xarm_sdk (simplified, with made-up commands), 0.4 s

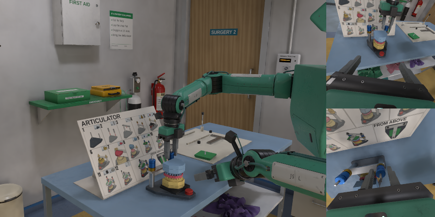R 620 -60 116, 0 -1 -100, -58 -82 1, 38. L 466 193 156, 50 -71 -50, -82 -57 -1, 110. Base. Camera 538 1056 540, 10 -97 -21, -99 -11 3
right.set_servo_cartesian([620.2, -60.2, 116.2, 179.7, -0.1, -35.1])
right.set_gripper_position(291)
left.set_servo_cartesian([465.6, 193.4, 155.8, -178.9, -60.2, -55.9])
left.set_gripper_position(850)
base.move(0.0, 0.0, 0.0)

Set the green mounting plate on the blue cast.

right.set_servo_cartesian([617.3, -64.7, 152.6, 179.8, 0.0, -36.6])
right.set_gripper_position(600)
left.set_servo_cartesian([465.7, 193.5, 155.8, -178.9, -60.2, -55.9])
base.move(-0.1, -0.1, 0.0)
